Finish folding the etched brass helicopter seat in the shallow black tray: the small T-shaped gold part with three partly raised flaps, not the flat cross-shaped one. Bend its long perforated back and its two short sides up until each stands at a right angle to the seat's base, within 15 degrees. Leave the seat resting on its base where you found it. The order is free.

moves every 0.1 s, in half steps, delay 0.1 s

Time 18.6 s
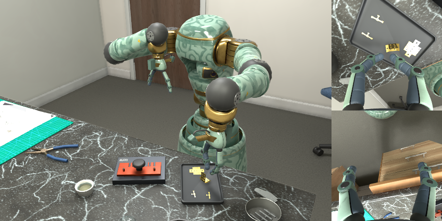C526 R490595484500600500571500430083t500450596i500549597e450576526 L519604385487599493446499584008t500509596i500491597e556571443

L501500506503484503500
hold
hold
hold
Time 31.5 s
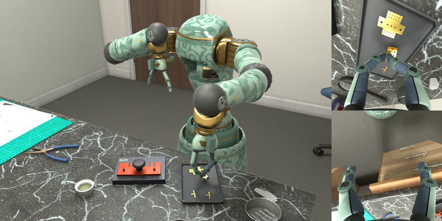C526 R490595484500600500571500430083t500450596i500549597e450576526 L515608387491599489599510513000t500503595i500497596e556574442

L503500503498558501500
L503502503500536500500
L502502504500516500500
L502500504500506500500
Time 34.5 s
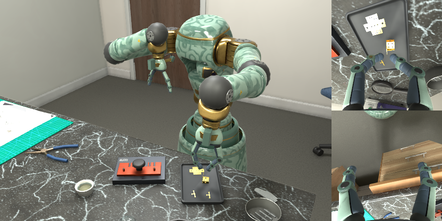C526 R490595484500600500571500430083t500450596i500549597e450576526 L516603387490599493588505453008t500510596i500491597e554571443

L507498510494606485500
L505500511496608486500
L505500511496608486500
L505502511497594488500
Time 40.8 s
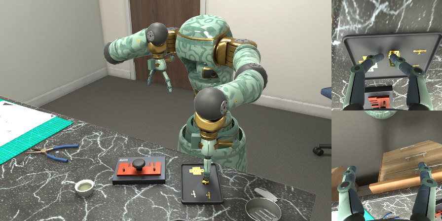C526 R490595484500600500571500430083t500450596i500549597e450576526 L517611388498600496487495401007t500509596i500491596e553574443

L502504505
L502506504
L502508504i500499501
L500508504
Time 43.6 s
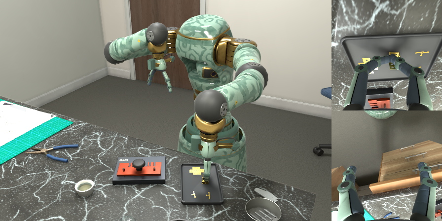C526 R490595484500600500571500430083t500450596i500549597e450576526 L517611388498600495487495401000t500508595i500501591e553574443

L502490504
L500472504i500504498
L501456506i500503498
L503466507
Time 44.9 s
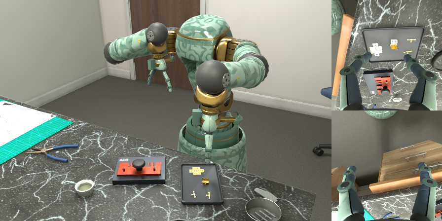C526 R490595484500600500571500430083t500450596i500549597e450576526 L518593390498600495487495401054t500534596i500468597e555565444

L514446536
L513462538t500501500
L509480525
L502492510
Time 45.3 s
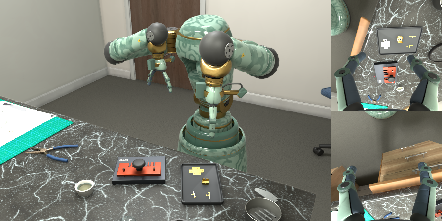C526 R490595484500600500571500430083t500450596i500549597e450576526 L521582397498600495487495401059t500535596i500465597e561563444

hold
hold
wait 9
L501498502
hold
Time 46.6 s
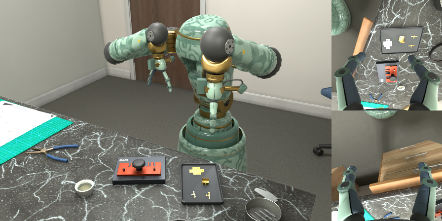C526 R490595484500600500571500430083t500450596i500549597e450576526 L521582397498600496487495401060t500536596i500465597e561563444

hold
hold
hold
hold
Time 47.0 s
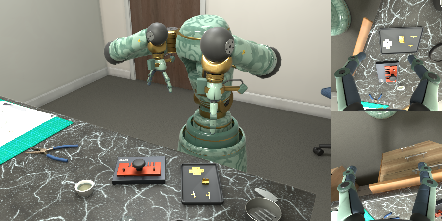C526 R490595484500600500571500430083t500450596i500549597e450576526 L521582397498600495487495401060t500536596i500465597e561563444

hold
hold
hold
hold
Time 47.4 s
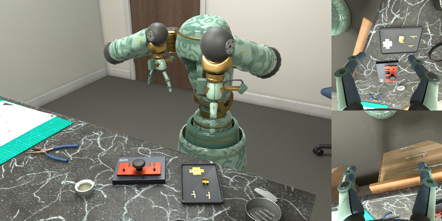C526 R490595484500600500571500430083t500450596i500549597e450576526 L521582397498600495487495401060t500536596i500465597e561563444

done
